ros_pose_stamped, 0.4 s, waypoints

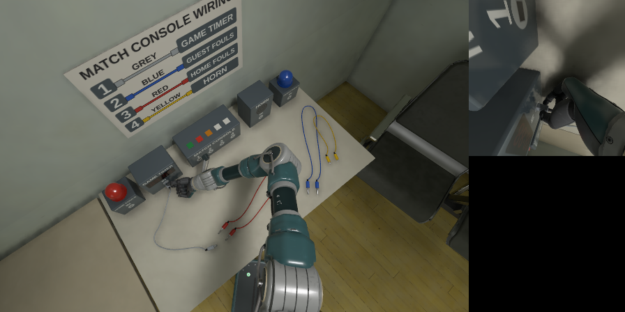R 513 -448 42, 99 16 -3, -3 1 -100, 5, tips 14 32 124, 16 60 126, 7 45 62, -10 43 56, -22 42 50. Base. Camera 155 -218 1042, 9 -37 -92, -99 -14 -4
pose: {position: {x: 0.5127, y: -0.4476, z: 0.0418}, orientation: {x: -0.543, y: 0.470, z: -0.446, w: 0.535}}
gripper: {position: 0.0048}
thumb: {thumb_x: 0.0141, thumb_y: 0.0324, thumb_z: 0.1237}
index: {index_x: 0.0158, index_y: 0.0595, index_z: 0.1258}
middle: {middle_x: 0.0069, middle_y: 0.0449, middle_z: 0.0623}
ring: {ring_x: -0.0099, ring_y: 0.0430, ring_z: 0.0562}
little: {little_x: -0.0224, little_y: 0.0416, little_z: 0.0505}
base: {forward: 0.0000, left: 0.0000, turn_left: 0.000}

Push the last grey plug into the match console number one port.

pose: {position: {x: 0.5082, y: -0.4489, z: 0.0417}, orientation: {x: -0.543, y: 0.469, z: -0.446, w: 0.535}}
gripper: {position: 0.0162}
thumb: {thumb_x: 0.0148, thumb_y: 0.0246, thumb_z: 0.1239}
index: {index_x: 0.0149, index_y: 0.0687, index_z: 0.1249}
middle: {middle_x: 0.0059, middle_y: 0.0435, middle_z: 0.0703}
ring: {ring_x: -0.0099, ring_y: 0.0413, ring_z: 0.0619}
little: {little_x: -0.0215, little_y: 0.0395, little_z: 0.0565}
